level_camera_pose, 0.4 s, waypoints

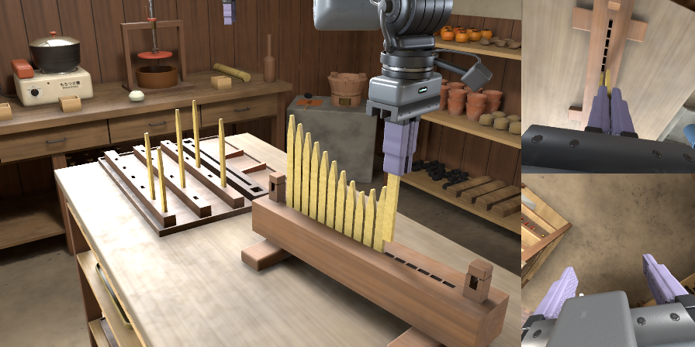R -117 183 1936, 0 100 0, 9 0 100, 94. L 187 252 630, 0 100 -1, -77 0 -64, 6. Base. Camera 1376, 0 39 92, 100 1 0
R471546734500600500509500600094 L547563407500600499423500436006 B500500500

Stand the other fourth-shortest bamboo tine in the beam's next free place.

L549568409500600499423500436000
